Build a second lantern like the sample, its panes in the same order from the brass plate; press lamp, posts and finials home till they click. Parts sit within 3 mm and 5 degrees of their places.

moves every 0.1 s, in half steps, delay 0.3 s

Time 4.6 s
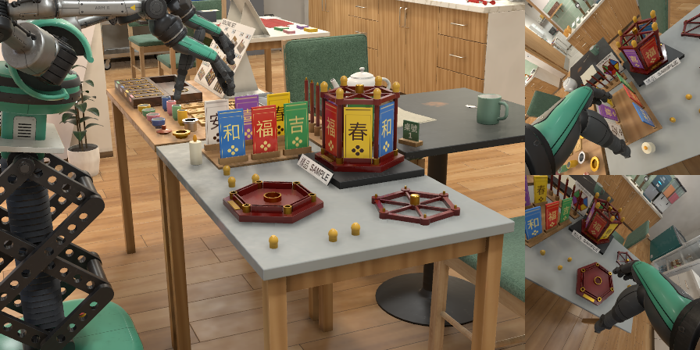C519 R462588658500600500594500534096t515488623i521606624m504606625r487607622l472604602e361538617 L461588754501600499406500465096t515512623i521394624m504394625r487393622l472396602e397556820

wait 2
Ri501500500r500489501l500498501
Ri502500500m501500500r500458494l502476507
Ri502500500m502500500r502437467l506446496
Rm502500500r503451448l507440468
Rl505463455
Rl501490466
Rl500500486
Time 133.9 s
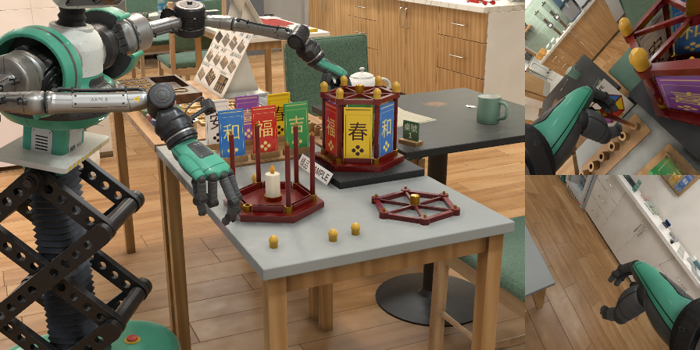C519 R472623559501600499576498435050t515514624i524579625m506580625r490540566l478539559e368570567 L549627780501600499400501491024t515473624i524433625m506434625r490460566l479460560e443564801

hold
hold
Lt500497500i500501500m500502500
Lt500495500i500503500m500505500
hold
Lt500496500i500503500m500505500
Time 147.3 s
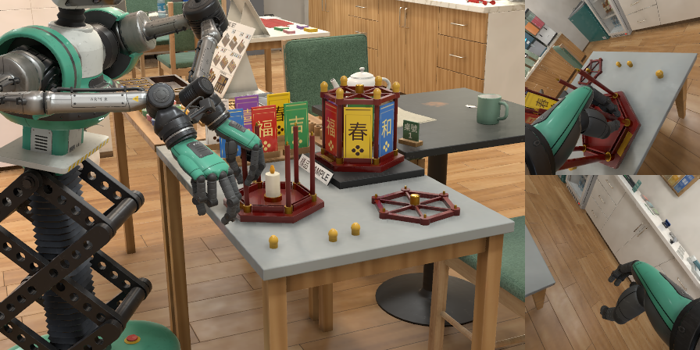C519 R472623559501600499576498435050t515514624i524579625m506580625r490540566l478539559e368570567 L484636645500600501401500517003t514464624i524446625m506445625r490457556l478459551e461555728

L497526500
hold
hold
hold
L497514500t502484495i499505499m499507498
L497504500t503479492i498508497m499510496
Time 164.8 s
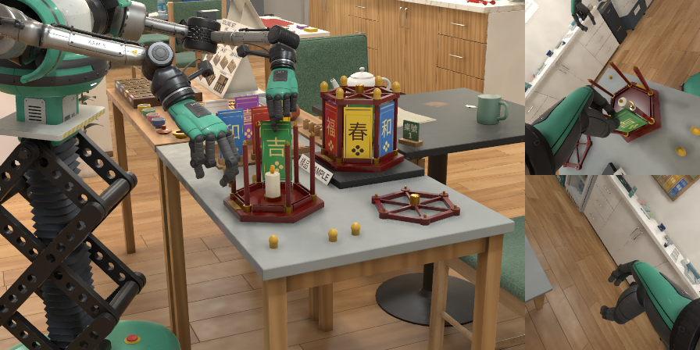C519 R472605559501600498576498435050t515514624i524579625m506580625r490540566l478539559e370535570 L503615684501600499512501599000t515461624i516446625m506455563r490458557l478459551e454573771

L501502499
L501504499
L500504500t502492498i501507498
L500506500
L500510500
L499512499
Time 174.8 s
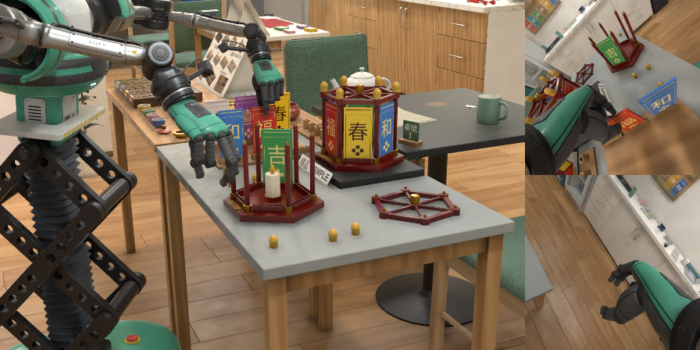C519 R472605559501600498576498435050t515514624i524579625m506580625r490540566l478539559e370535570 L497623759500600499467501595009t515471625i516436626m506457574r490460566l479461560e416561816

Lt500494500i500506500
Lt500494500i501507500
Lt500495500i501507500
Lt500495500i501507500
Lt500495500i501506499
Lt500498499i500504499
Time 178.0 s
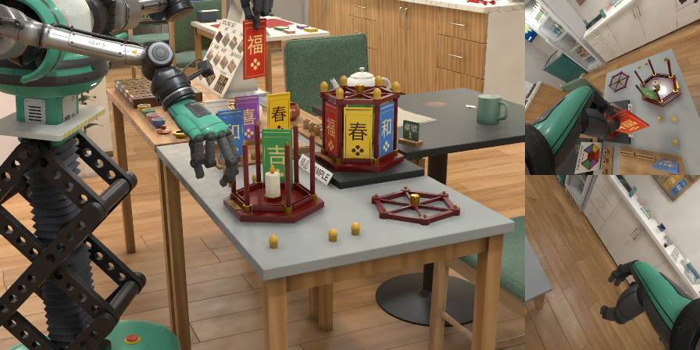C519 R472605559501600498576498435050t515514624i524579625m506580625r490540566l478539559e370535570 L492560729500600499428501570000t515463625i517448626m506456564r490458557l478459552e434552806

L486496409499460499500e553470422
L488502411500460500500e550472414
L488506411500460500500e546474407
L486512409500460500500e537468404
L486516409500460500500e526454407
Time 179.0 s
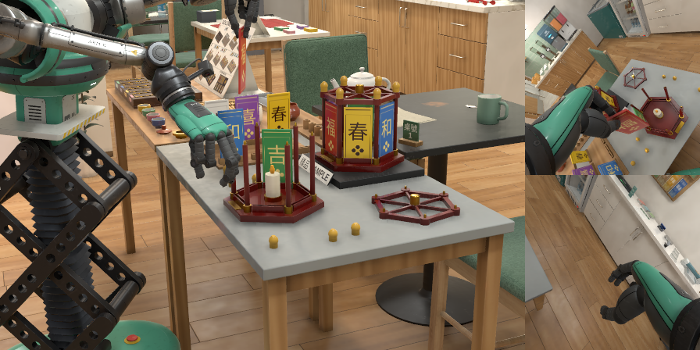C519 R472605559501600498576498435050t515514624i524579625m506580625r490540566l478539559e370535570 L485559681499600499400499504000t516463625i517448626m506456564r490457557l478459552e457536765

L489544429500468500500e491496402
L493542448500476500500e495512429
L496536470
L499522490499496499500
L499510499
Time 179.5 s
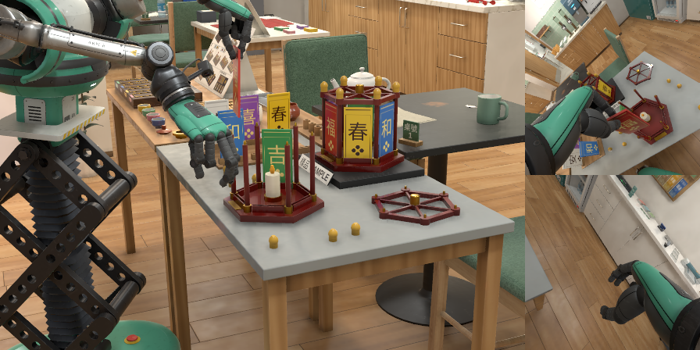C519 R472605559501600498576498435050t515514624i524579625m506580625r490540566l478539559e370535570 L482567662500600499404500473000t516463625i517448626m506456564r490457557l478459552e454525739

L499502501
hold
hold
hold
L497502500501496499500
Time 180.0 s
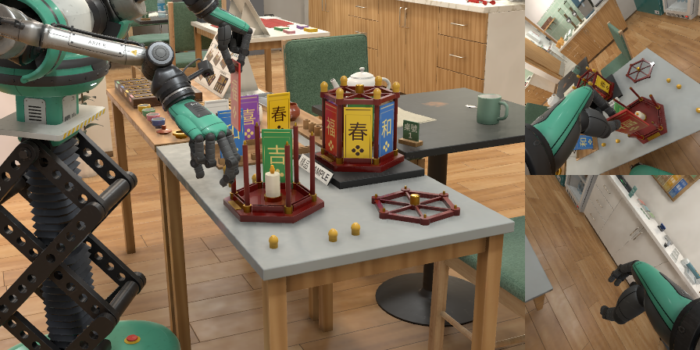C519 R472605559501600498576498435050t515514624i524579625m506580625r490540566l478539559e370535570 L481574657500600499406500465000t516463625i517448626m506456564r490457557l478459552e454527734

L497504500503492497500e493490487
L497510500501488496500
L497514500501488496500e492488486
L497524500501492496500e494494489
L500530500503494497500
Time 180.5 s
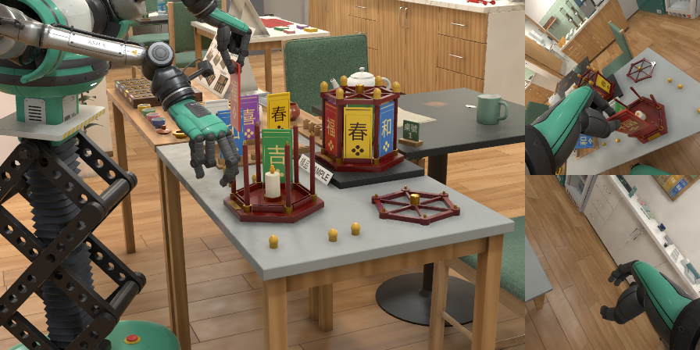C519 R472605559501600498576498435050t515514624i524579625m506580625r490540566l478539559e370535570 L481575656501600500407501463000t516463625i517448626m506456564r490457557l478459552e454527733

L500542500
L500554500
L499576501
L499596501
L499606501e510544493
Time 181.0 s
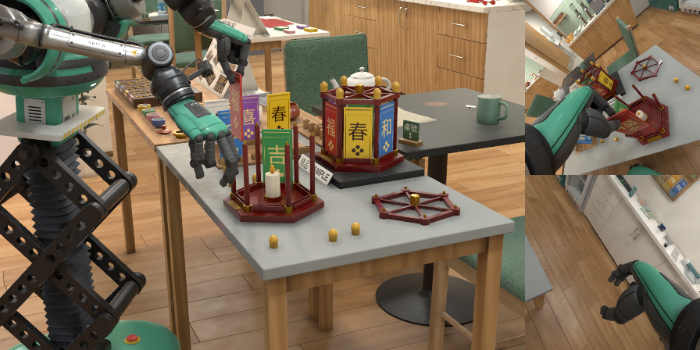C519 R472605559501600499576498435050t515514624i524579625m506580625r490540566l478539559e370535570 L481580656504600501410504457000t516463625i517448626m506456564r490457557l478459552e453527730

L499604499
L499584499499500499500
L497564500e507546496
L499542501e506534503
L499530501e504530501
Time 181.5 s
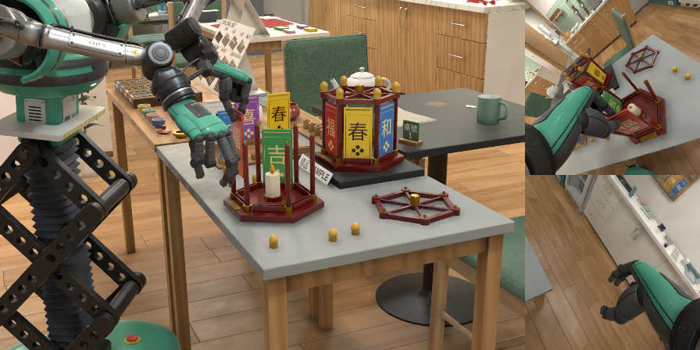C519 R472605559501600499576498435050t515514624i524579625m506580625r490540566l478539559e370535570 L481604656503600501410504457000t516463625i517448626m506456564r490457557l478459552e456537728

hold
L500504500
hold
hold
hold
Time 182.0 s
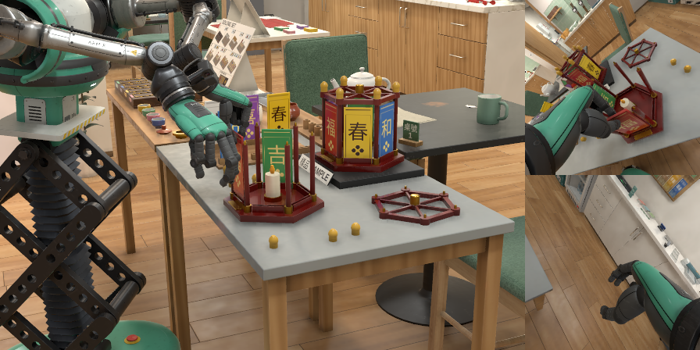C519 R472605559501600498576498435050t515514624i524579625m506580625r490540566l478539559e370535570 L480615656504600501410504457000t516463625i517448626m506456564r490457557l478459552e457546727

L503500500
L506502503
L504504501
L501506501
L500508500
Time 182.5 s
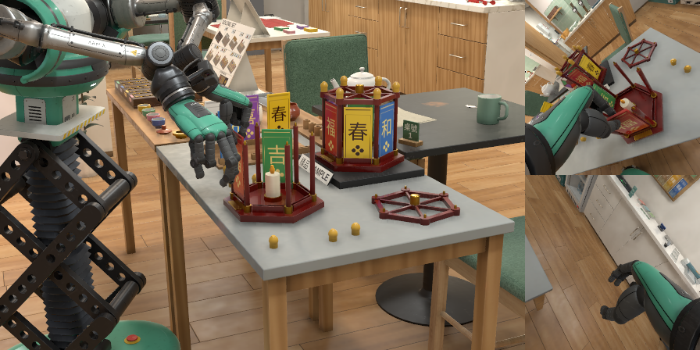C519 R472605559501600499576498435050t515514624i524579625m506580625r490540566l478539559e370535570 L481615656504600501410504457000t516463625i517448626m506456564r490457557l478459552e457546727

L500510500
L500510500
L499512499e501518501
L497514500
L499514501
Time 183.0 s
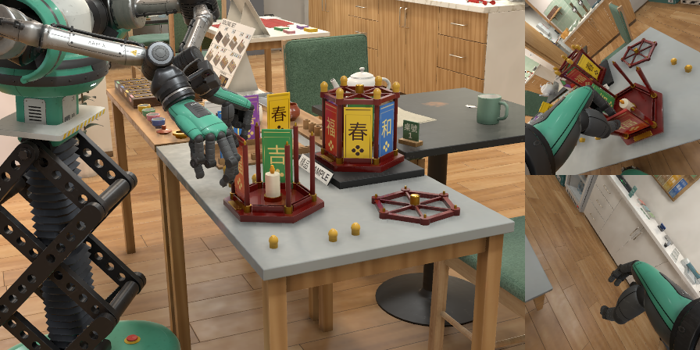C519 R472605559501600499576498435050t515514624i524579625m506580625r490540566l478539559e370535570 L482617656504600501410504457000t516463625i517448626m506456564r490457557l478459552e457547727

L501508501
L500506500
hold
hold
hold
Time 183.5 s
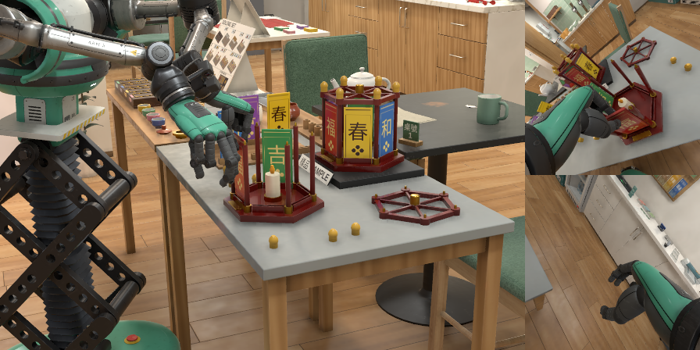C519 R472605559501600498576498435050t515514624i524579625m506580625r490540566l478539559e370535570 L482619656504600501410504457000t516463625i517448626m506456564r490457557l478459552e457549727

L500498500
L499492501
L499492501
hold
hold
L500498500
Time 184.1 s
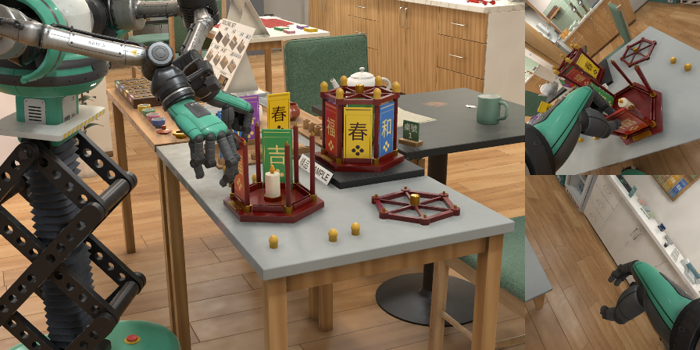C519 R472605559501600499576498435050t515514624i524579625m506580625r490540566l478539559e370535570 L481618656504600501410504457000t516463625i517448626m506456564r490457557l478459552e457549727

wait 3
L500498503500502500500
L501496504500504500500
L501496504500504500500
hold
hold
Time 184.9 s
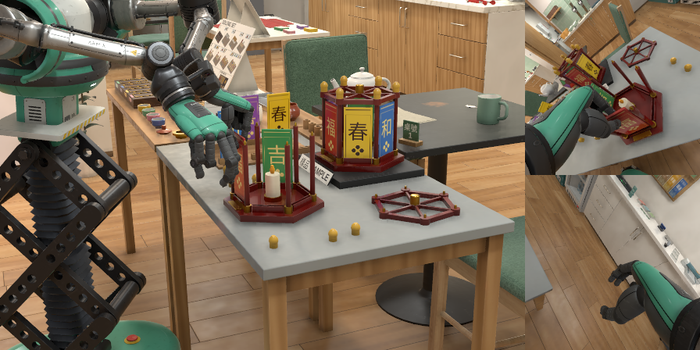C519 R472605559501600499576498435050t515514624i524579625m506580625r490540566l478539559e370535570 L481618656504600501410504457000t516463625i517448626m506456564r490457557l478459552e457549727

hold
hold
L497500500
hold
L497502500
L500504500
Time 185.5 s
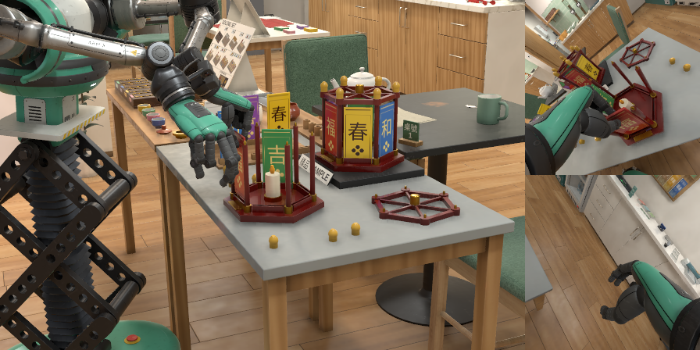C519 R472605559501600499576498435050t515514624i524579625m506580625r490540566l478539559e370535570 L482617657504600501409504459000t516463625i517448626m506456564r490457557l478459552e457548728

L500508500
L500510500
L500512500
L500512500
L500510500
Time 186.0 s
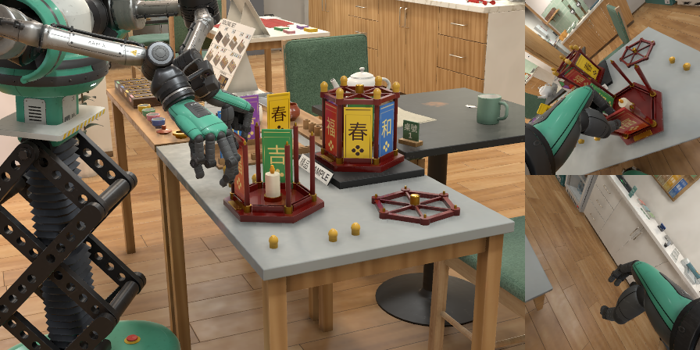C519 R472605559501600499576498435050t515514624i524579625m506580625r490540566l478539559e370535570 L481619657504600501409504459000t516463625i517448626m506456564r490457557l478459552e457549728

L499508499
hold
L499500501
hold
hold
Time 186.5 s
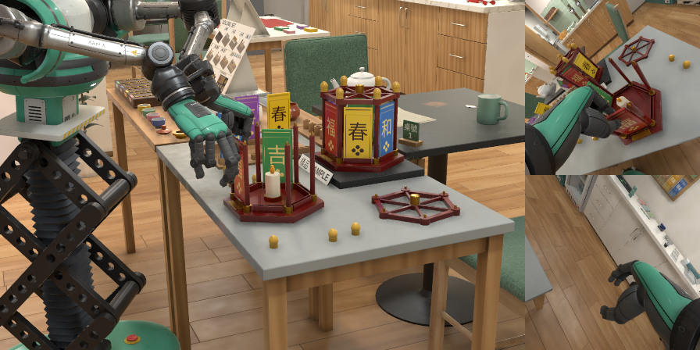C519 R472605559501600499576498435050t515514624i524579625m506580625r490540566l478539559e370535570 L481621657504600501409504458000t516463625i517448626m506456564r490457557l478459552e457550728

hold
L499504499500496500500t501489497i501507498
L499508499500494500500e499516496
L497508500500494500500
L499504501
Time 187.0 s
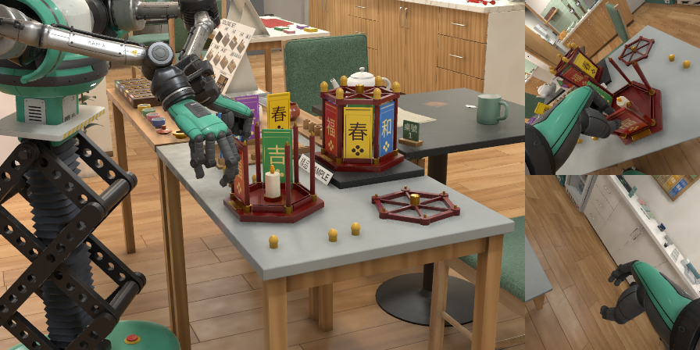C519 R472605559501600499576498435050t515514624i524579625m506580625r490540566l478539559e370535570 L481621657504600501409504458000t516463625i517448626m506456564r490457557l478459552e457550728

L500502500
Lt500492497i500506498
Lt500497499i500502499
Lt500501500i500499500
Lt500501500
Lt501501500i500497501
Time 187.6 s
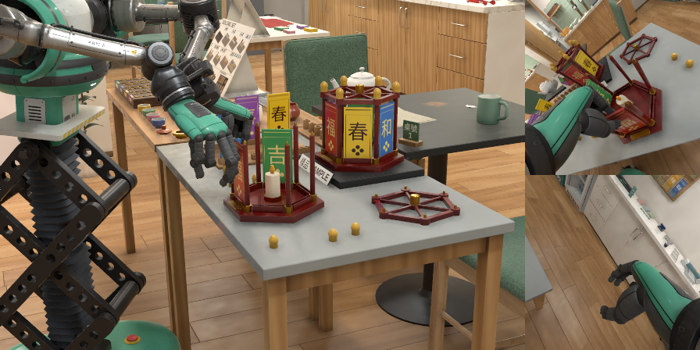C519 R472605559501600498576498435050t515514624i524579625m506580625r490540566l478539559e370535570 L481623657504600501411504455000t516463625i516447626m506456564r490457557l478459552e457553727

Lt501501500i500495501
Lt501504499i499487501m500500502r500501501l500500501
Lt500504499i499491499m500501505r500501504
Lt499502500i499495499m500501507l501502505
Lt499499500i499500499
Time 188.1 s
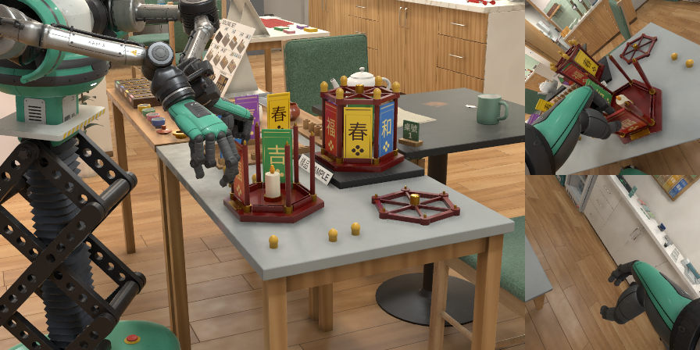C519 R472605559501600498576498435050t515514624i524579625m506580625r490540566l478539559e370535570 L481623657504600501411504455000t516466625i517446626m506456564r490457557l478459552e457553727

Lt499498500m500500505r500502504l500500503
L497498500m500500502l500500503
L496500499m500500502r500501503l500500502
L496500499r500500502
Lm500500501l500500501
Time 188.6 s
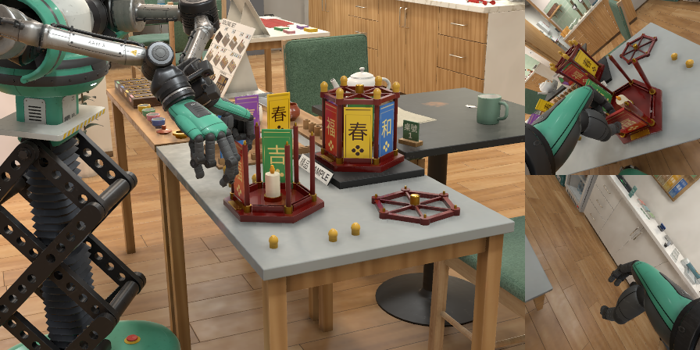C519 R472605559501600498576498435050t515514624i524579625m506580625r490540566l478539559e370535570 L481623657504600501411504455005t515468624i515439626m507457572r490459562l479461557e457553727

Lr500499502
Ll501500501
Lr500500501
hold
hold
Ll500501501
hold
L499500501
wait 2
Ll500499499
hold
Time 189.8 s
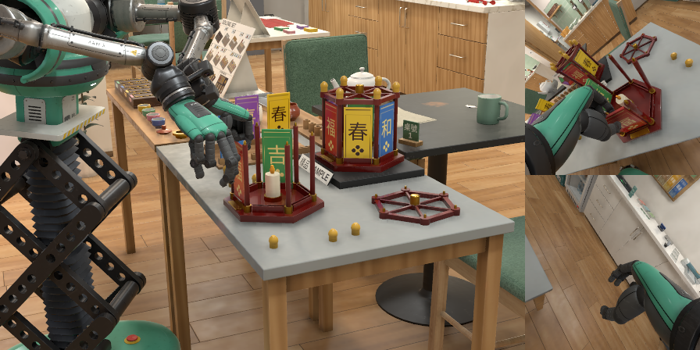C519 R472605559501600499576498435050t515514624i524579625m506580625r490540566l478539559e370535570 L480623656504600501411504455004t515467624i515439626m507457574r490460567l479462560e457553727

hold
L499482501
L499462501
L500438500
L500424500
L500406500e499450510
L500400500
L500408500
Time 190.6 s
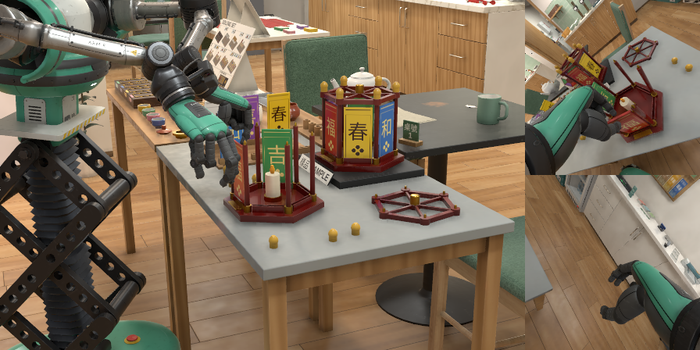C519 R472605559501600499576498435050t515514624i524579625m506580625r490540566l478539559e370535570 L480615657504600501411504455004t515467624i515439626m507457574r490460566l479461559e457550728

L500426500
L500446500e494468503
L500464500e494472500
L500484500e496482499
hold
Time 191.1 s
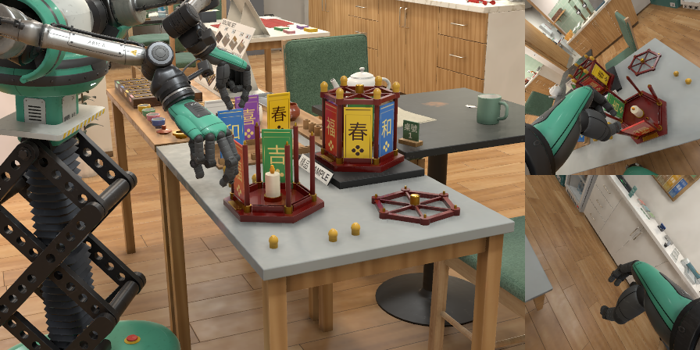C519 R472605559501600499576498435050t515514624i524579625m506580625r490540566l478539559e370535570 L480593657504600501411504456004t515467624i515439626m507457574r490460566l479461559e457540730

hold
L500498500
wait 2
L498504518t500503500i500497500
L497508540500504500500
L495512569500510500500
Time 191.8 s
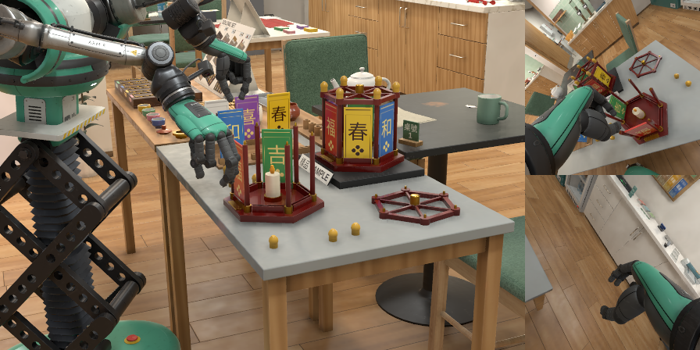C519 R472605559501600499576498435050t515514624i524579625m506580625r490540566l478539559e370535570 L480590657504600501411504456004t515467624i515439626m507457574r490460566l479461559e456536730

L494516588500518503500
L492518600500528503500e505492619
L491516605501534501500e495492629
L491512599501538501500
L491514590501540504500
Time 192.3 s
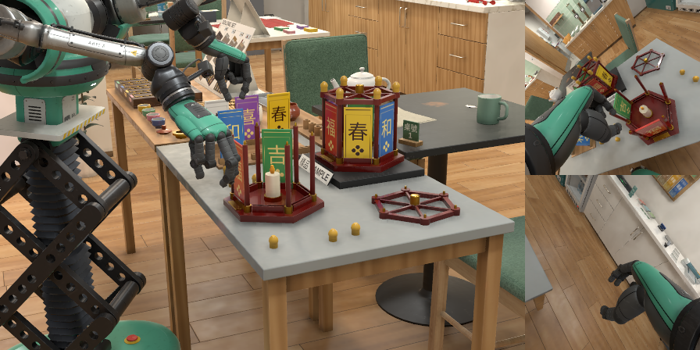C519 R472605559501600499576498435050t515514624i524579625m506580625r490540566l478539559e370535570 L480592666504600501409504460008t515470624i516437626m507457574r490460566l479461559e458536743

L494510582503540503500
L494510579501538501500
L493510575501538501500
L493510572500540503500e437520604
L493510569500540503500e429520601
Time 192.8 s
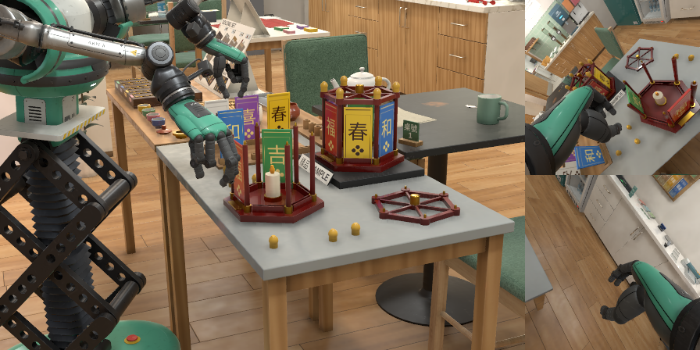C519 R472605559501600499576498435050t515514624i524579625m506580625r490540566l478539559e370535570 L478596692503600500400503493009t515470624i516437626m507457574r490460566l479461559e454537775

L494508568499540501500e420522593
L494510565500540500500
L495508564500540500500
L495510564500538503500
L494510562500538503500
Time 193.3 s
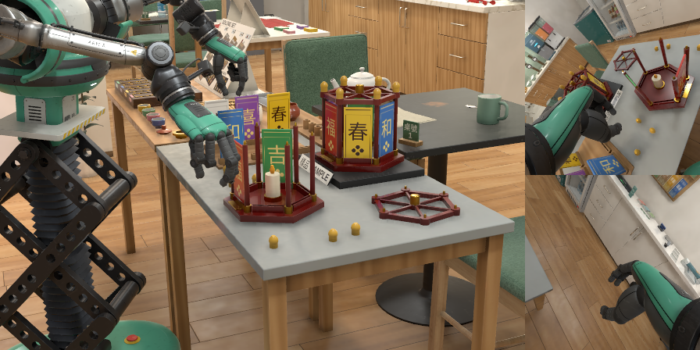C519 R472605559501600499576498435050t515514624i524579625m506580625r490540566l478539559e370535570 L476598710502600500404502527009t515470624i516437626m507457574r490460566l479461559e438542801

L495512561501540501500
L497512559501540501500
L495512558499540501500
L495512558499540501500
L495514558500540500500
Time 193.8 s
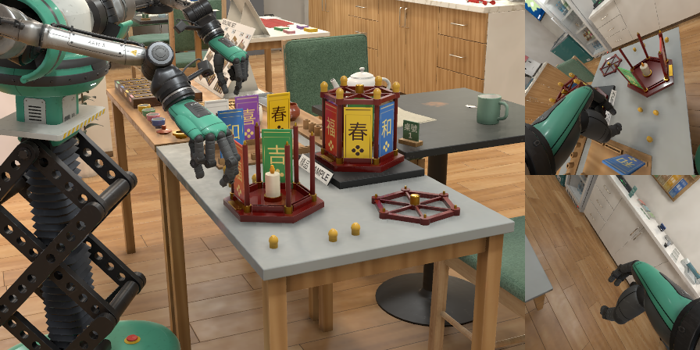C519 R472605559501600499576498435050t515514624i524579625m506580625r490540566l478539559e370535570 L475601725502600500418501558009t515470624i516437626m507457574r490460566l479461559e417550816

L497516557500540500500
L497518554500540500500
L497520551501540501500
L496524544500534500500
L496530535500528500500
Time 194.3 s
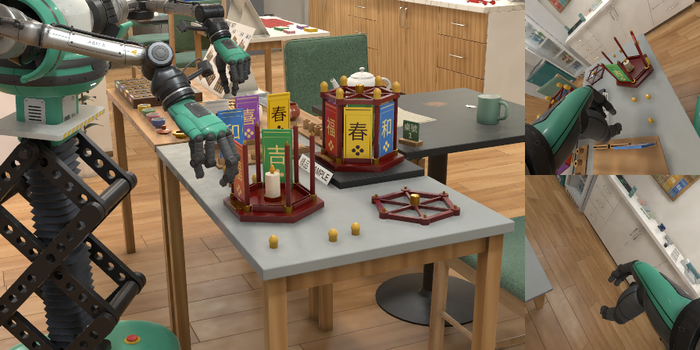C519 R472605559501600499576498435050t515514624i524579625m506580625r490540566l478539559e370535570 L474604738501600499440501580009t515470624i516437626m507457574r490460566l479461559e403554821

L497532523500518500500
L499528510
L500516503
hold
L500500500
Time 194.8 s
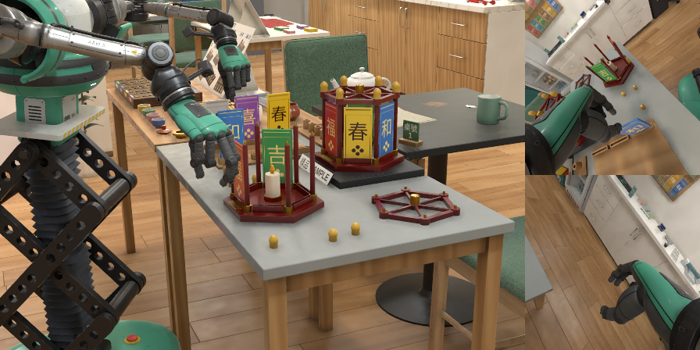C519 R472605559501600499576498435050t515514624i524579625m506580625r490540566l478539559e370535570 L474611750501600499466501594009t515470624i516437626m507457574r490460566l479461559e400555822

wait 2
L499510504501502501500
L497522511
L497536508
L499544504
L499542501
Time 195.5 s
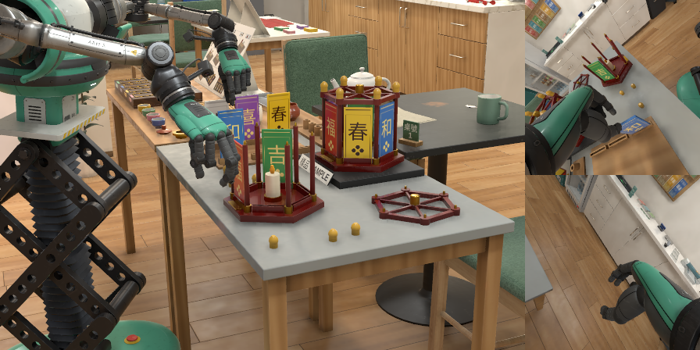C519 R472605559501600498576498435050t515514624i524579625m506580625r490540566l478539559e370535570 L474614750501600499467501594009t515470624i516437626m507457574r490460566l479461559e400555822

L500532500
L500518500
hold
hold
Lt500497500i500503500
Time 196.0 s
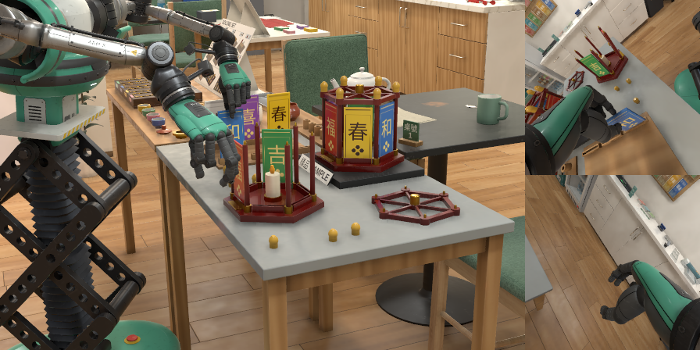C519 R472605559501600498576498435050t515514624i524579625m506580625r490540566l478539559e370535570 L473623752500600499467501594009t515470624i516437626m507457574r490460566l479461559e401555821

Lt500494500i500505500
Li500505500
Lt500495500i501506500
Lt500496500i501506500
Lt500496500i501506500
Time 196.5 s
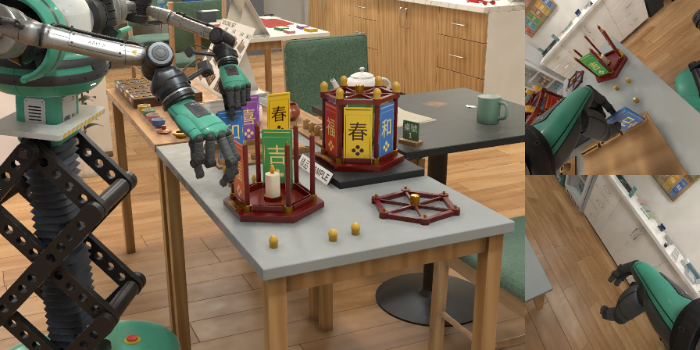C519 R472605559501600498576498435050t515514624i524579625m506580625r490540566l478539559e370535570 L473624752500600500467501594003t515467624i516440626m507457574r490460566l479461559e401555821

Lt500495500i501505500
Lt500497499i500504498r500500499
Lt501493497i501509496m500500498r500500497l500500498
Lt501491497i501507497m500500497
Li501504498m500500497r500500497l501500497
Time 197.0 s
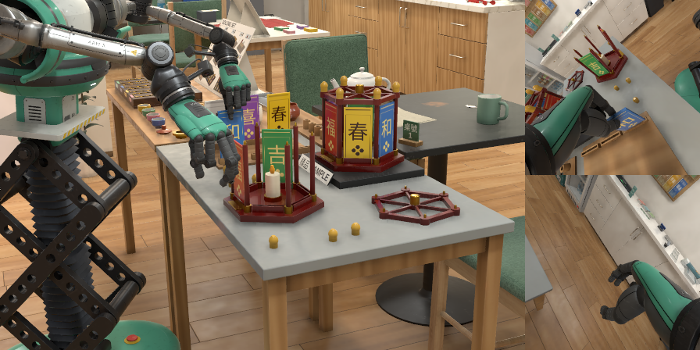C519 R472605559501600498576498435050t515514624i524579625m506580625r490540566l478539559e370535570 L473624752500600499467501594000t515463625i516445627m507457574r490460566l479461559e401555821

Lt501490497i501503498m500500497r500500497
Li501503498m500500497r500500497l501499498
Lm500500497r500500497l500500498
hold
Li500503498m500500497r500499497l500500498
L500490500
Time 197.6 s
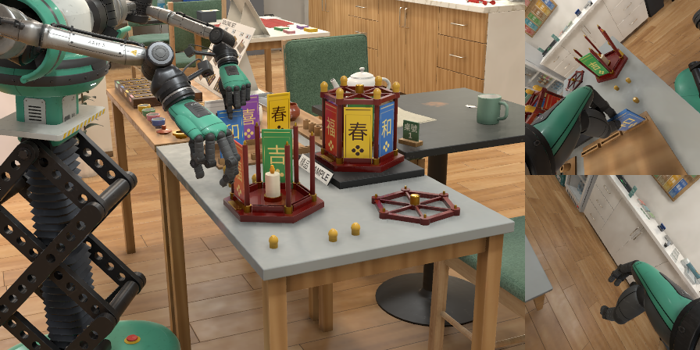C519 R472605559501600498576498435050t515514624i524579625m506580625r490540566l478539559e370535570 L473624752500600499467501594000t515464625i517449625m507457569r490460562l479460556e401555821

L500474500
L501452499i501503498m500499498r499499499l500499499
L501438499e489504500
L506424489e500504497
L511412472500496500500i500503498r500499499l500499499
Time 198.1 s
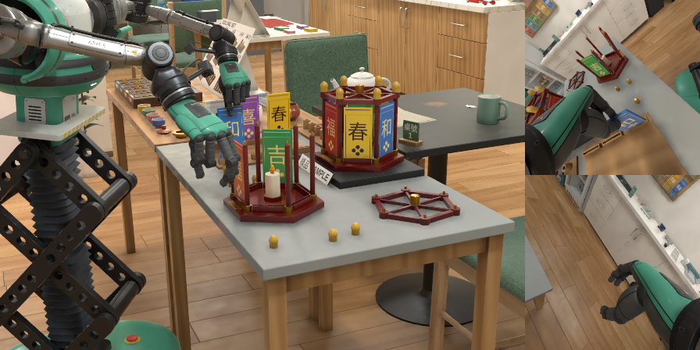C519 R472605559501600498576498435050t515514624i524579625m506580625r490540566l478539559e370535570 L473621752500600499467501594000t515464625i517449625m507457565r490459558l479460553e401555821

L523406449500492500500
L530414434501490501500
L537424418501488501500
L539432411500486500500
L540438407499484499500
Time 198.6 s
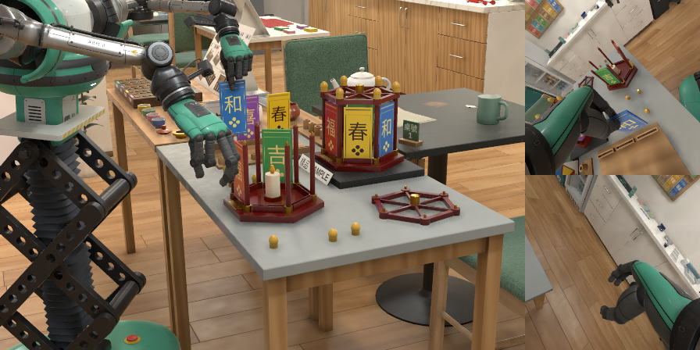C519 R472605559501600498576498435050t515514624i524579625m506580625r490540566l478539559e370535570 L476601745501600499464501593000t515464625i517449625m507456564r490458557l478458552e403554821

L542442405499484499500
L544448403499484499500e584450442
L544452400499484499500e580448435
L544454400499484499500e575448425
L544458400500484500500e570452420
